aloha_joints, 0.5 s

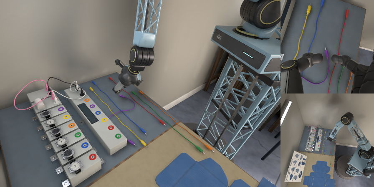R joints 12 57 18 118 75 -39 58, 652 -72 66, 23 -40 -89, -76 -64 9, 21, tips 0 -23 158, 30 124 157, 0 21 160, -30 124 157. Torso joints 694. Base. Camera 756 662 612, -22 -76 -61, -97 21 9
[0.211, 0.997, 0.319, 2.065, 1.314, -0.680, 1.006, 0.14, 0.000, -0.023, 0.158, 0.030, 0.124, 0.157, 0.000, 0.021, 0.160, -0.030, 0.124, 0.157, 0.694, 0.000, 0.000, 0.000]

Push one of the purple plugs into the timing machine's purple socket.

[0.162, 1.082, 0.262, 2.130, 0.919, -0.837, 1.143, 0.14, 0.000, -0.023, 0.158, 0.030, 0.124, 0.157, 0.000, 0.022, 0.160, -0.030, 0.124, 0.157, 0.694, 0.000, 0.000, 0.000]
